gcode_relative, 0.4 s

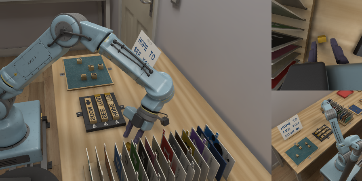R 498 -299 32, -45 -20 -87, -41 91 0, 34. Camera 302 -829 632, 27 77 -58, 95 -30 5

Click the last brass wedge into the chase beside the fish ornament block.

G91 G1 X0.2 Y0.2 Z-8.9
